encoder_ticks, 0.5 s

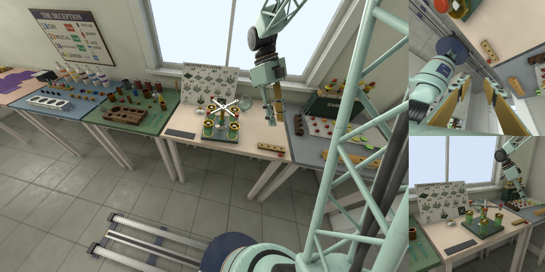R joints -14 28 105 -19 79 -23, 592 29 248, -41 -42 -81, 72 -70 0, 45. Torso joints 32. Base. Camera 56 229 659, 64 16 -75, 25 -97 0
1891,2370,3242,1835,2946,1788,45,32,0,0,2048

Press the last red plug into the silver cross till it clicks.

2069,2329,3407,1985,2600,1897,45,32,0,0,2048
